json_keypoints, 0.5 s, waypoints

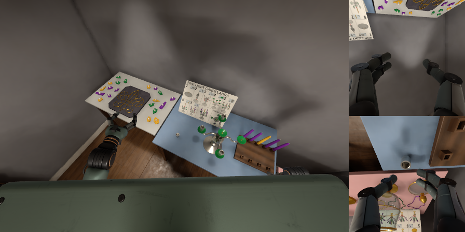R 133 -635 855, -15 -27 -95, 88 -47 0, 41, tips 0 -30 146, 12 28 147, -12 28 146. L 450 242 1177, 96 -8 -25, 13 98 17, 68, tips 0 43 146, 12 -41 147, -12 -42 147. Base. Camera 120 -3 1683, 54 -1 -84, -2 -100 0
{"right": {"points": [150.6, -602.5, 969.2, 106.3, -620.3, 855.1, 159.8, -648.8, 854.8], "thumb": [0.0, -29.6, 145.6], "index": [11.5, 28.4, 146.6], "middle": [-11.5, 27.9, 146.4]}, "left": {"points": [334.5, 251.9, 1207.0, 455.7, 285.1, 1184.3, 444.7, 199.6, 1169.1], "thumb": [0.0, 43.2, 145.6], "index": [11.5, -41.1, 146.8], "middle": [-11.5, -41.8, 147.0]}, "base": [0.0, 0.0, 0.000]}

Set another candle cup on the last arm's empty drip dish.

{"right": {"points": [150.7, -601.9, 909.4, 105.0, -616.6, 795.4, 155.7, -649.5, 795.3], "thumb": [0.0, -29.6, 145.7], "index": [11.5, 28.0, 146.6], "middle": [-11.5, 28.2, 146.4]}, "left": {"points": [334.4, 251.8, 1207.0, 455.7, 285.1, 1184.2, 444.6, 199.3, 1169.1], "thumb": [0.0, 43.5, 145.5], "index": [11.5, -41.4, 146.9], "middle": [-11.5, -42.1, 147.0]}}
